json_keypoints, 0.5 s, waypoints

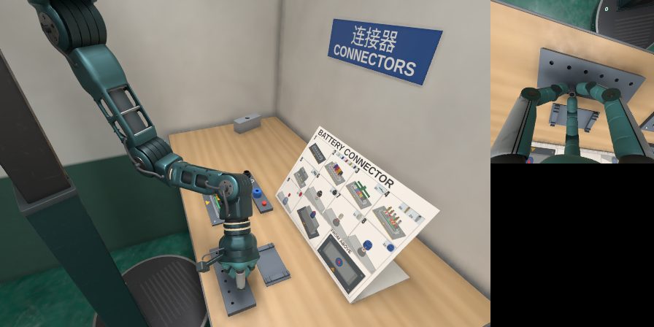R 146 -458 842, 0 0 -100, 62 78 0, 17, tips 0 -17 152, 14 8 152, -15 8 152. Base. Camera -83 -735 1432, 56 60 -56, 72 -69 -2
{"arm": {"points": [146.5, -458.5, 962.2, 134.8, -472.7, 842.1, 157.9, -443.6, 842.2], "thumb": [0.0, -17.1, 152.4], "index": [14.4, 8.3, 152.4], "middle": [-14.6, 8.4, 152.3]}, "base": [0.0, 0.0, 0.000]}

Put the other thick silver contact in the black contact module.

{"arm": {"points": [146.6, -458.9, 960.9, 138.1, -469.2, 840.9, 154.8, -448.1, 841.0], "thumb": [0.0, -12.1, 152.4], "index": [9.9, 5.0, 152.5], "middle": [-10.6, 6.4, 152.3]}, "base": [-0.1, 0.0, 0.000]}
